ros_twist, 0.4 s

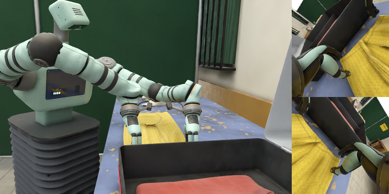R 553 -17 49, -1 0 -100, 78 -63 -1, 46, tips 13 10 105, 18 68 106, 3 69 105. L 672 122 47, -2 0 -100, -67 74 1, 47, tips 12 -10 105, 18 -69 105, 3 -69 106. Base. Camera 994 -491 352, -63 75 -19, 76 65 2

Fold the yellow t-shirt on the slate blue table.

right_twist: {linear: {x: 0.000, y: -0.001, z: 0.000}, angular: {x: 0.00, y: 0.00, z: 0.00}}
right_gripper: {position: 0.046}
right_thumb: {thumb_x: 0.000, thumb_y: 0.000, thumb_z: 0.000}
right_index: {index_x: 0.000, index_y: 0.000, index_z: 0.000}
right_middle: {middle_x: 0.000, middle_y: 0.000, middle_z: 0.000}
left_twist: {linear: {x: 0.009, y: -0.013, z: -0.001}, angular: {x: 0.00, y: 0.00, z: -0.03}}
left_gripper: {position: 0.047}
left_thumb: {thumb_x: 0.000, thumb_y: 0.000, thumb_z: 0.000}
left_index: {index_x: 0.000, index_y: 0.000, index_z: 0.000}
left_middle: {middle_x: 0.000, middle_y: 0.000, middle_z: 0.000}
cmd_vel: {linear: {x: 0.000, y: 0.000}, angular: {z: 0.000}}
